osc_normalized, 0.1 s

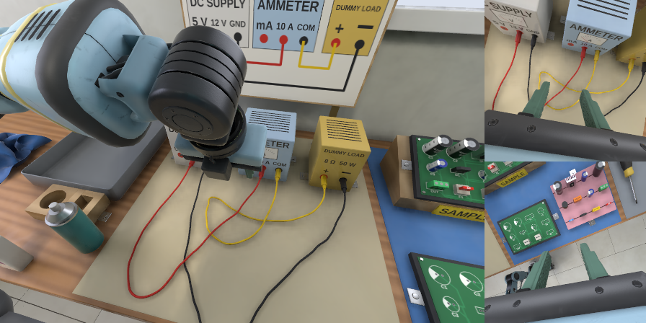R 303 -510 1065, 25 -4 -97, -15 -99 0, 49. L 474 100 960, 42 1 -91, 2 -100 0, 50. Base. Head 14 44. Camera 218 20 1235, 70 17 -69, 24 -97 0

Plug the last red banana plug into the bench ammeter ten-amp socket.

done
